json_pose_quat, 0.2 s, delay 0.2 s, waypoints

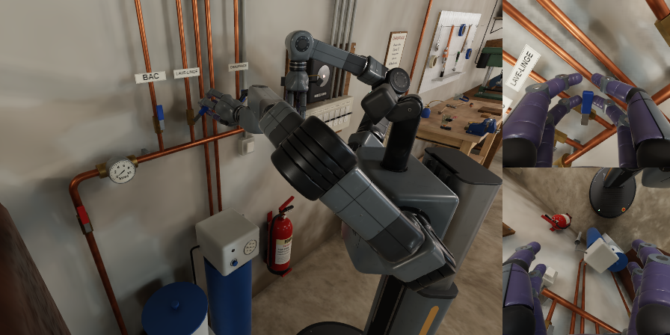R 295 -343 1399, 0 0 -100, 0 100 0, 151, tips 22 -87 176, 22 87 176, -22 87 176, -22 -87 176. L 614 -317 1458, 71 -71 -1, -46 -45 -77, 14, tips 22 17 176, 22 -16 176, -22 -17 176, -22 20 177. Camera 394 678 1722, 6 -88 -47, -100 -6 0
{"right": {"position": [0.295, -0.343, 1.399], "rotation": [0.000, 0.000, 1.000, 0.001], "gripper": 0.151, "thumb": [0.022, -0.087, 0.176], "index": [0.022, 0.087, 0.176], "middle": [-0.022, 0.087, 0.176], "ring": [-0.022, -0.087, 0.176]}, "left": {"position": [0.614, -0.317, 1.458], "rotation": [0.032, -0.478, 0.524, -0.704], "gripper": 0.014, "thumb": [0.022, 0.017, 0.176], "index": [0.022, -0.016, 0.176], "middle": [-0.022, -0.017, 0.176], "ring": [-0.022, 0.020, 0.177]}}

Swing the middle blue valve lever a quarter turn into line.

{"right": {"position": [0.296, -0.342, 1.398]}, "left": {"position": [0.622, -0.311, 1.468], "rotation": [-0.022, -0.516, 0.484, -0.706], "thumb": [0.022, 0.016, 0.176], "index": [0.022, -0.017, 0.176], "middle": [-0.022, -0.016, 0.176], "ring": [-0.022, 0.008, 0.173]}}
